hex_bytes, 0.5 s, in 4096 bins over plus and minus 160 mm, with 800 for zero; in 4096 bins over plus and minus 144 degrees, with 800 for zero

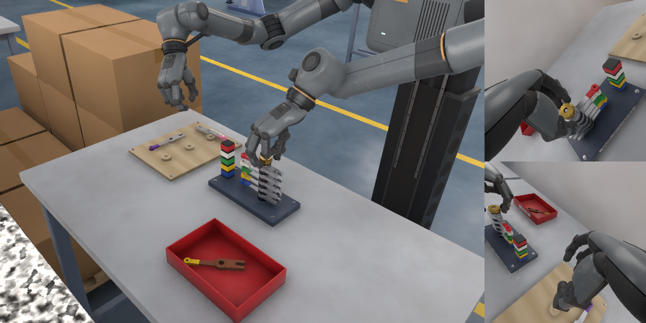R -131 458 961, 32 94 -5, -36 7 -93, 22, tips 17 20 107, 26 73 109, 6 44 75, -13 40 67. L 65 488 770, 0 100 0, 90 0 45, 34, tips 17 -22 123, 26 -73 125, 6 -72 125, -13 -40 66. Base. Camera 619, 1 55 84, 100 -2 0

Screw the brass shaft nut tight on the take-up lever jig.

800800800800800800C568008008008008008008008008008008008008147F07FC803805495A53800800800800800800800800800800800800800800800
